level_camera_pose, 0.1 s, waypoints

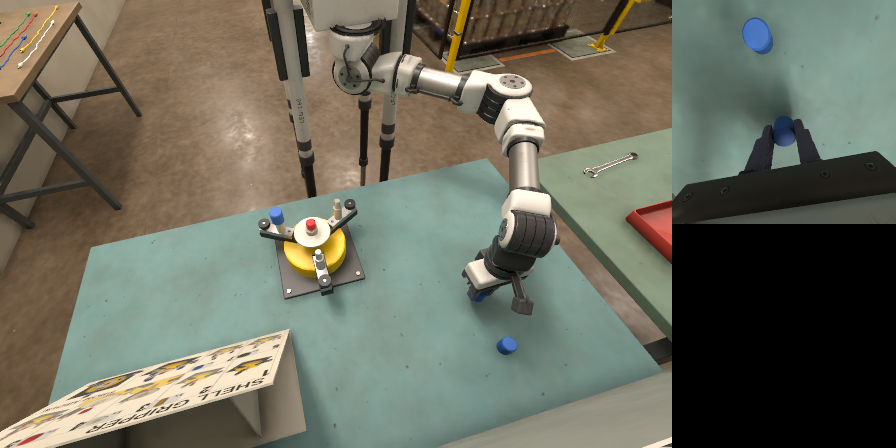R 283 636 270, 1 100 0, -96 1 -26, 28. Base. Camera 679, -4 81 59, 100 5 0
R571659318501600500404501474028 B500500500

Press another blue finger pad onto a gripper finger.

R553641328501600500404501474000
